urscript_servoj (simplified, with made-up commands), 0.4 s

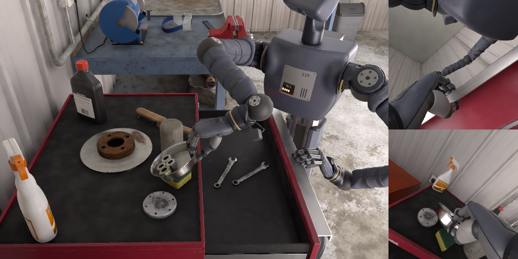R joints 111 2 -108 69 -118 104 -70, 662 -71 255, 23 -26 -94, 59 -73 35, 0, tips 17 40 123, 20 55 125, 7 50 126, -13 53 122, -27 61 109. L joints 44 59 -123 117 -127 -83 148, 288 100 72, 61 -79 -5, -2 4 -100, 14, tips 16 -33 123, 21 -61 125, 4 -62 124, -13 -62 121, -28 -60 109. Torso joints 748. Camera 1272 364 877, -66 -48 -58, -59 81 0
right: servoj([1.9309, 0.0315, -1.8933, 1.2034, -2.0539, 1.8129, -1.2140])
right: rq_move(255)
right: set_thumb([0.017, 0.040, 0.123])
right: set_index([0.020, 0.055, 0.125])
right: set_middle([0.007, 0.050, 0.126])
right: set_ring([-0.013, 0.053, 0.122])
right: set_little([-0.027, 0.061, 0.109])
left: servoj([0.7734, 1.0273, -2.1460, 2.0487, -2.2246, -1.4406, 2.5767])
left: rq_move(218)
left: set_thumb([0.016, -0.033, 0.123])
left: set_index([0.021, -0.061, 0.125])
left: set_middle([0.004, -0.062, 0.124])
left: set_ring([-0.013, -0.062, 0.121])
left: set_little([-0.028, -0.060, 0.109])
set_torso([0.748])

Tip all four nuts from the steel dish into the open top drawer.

right: servoj([1.9550, -0.0962, -1.7958, 1.2382, -1.8508, 2.0171, -0.9900])
right: set_thumb([0.015, 0.073, 0.105])
right: set_index([0.020, 0.032, 0.114])
right: set_middle([0.005, 0.042, 0.121])
right: set_ring([-0.012, 0.049, 0.120])
right: set_little([-0.027, 0.058, 0.108])
left: servoj([0.7760, 1.0411, -2.1529, 2.0627, -2.2208, -1.4276, 2.5803])
left: rq_move(255)
left: set_thumb([0.019, -0.069, 0.106])
left: set_index([0.020, -0.041, 0.116])
left: set_middle([0.004, -0.052, 0.120])
left: set_ring([-0.012, -0.057, 0.119])
left: set_little([-0.027, -0.057, 0.109])
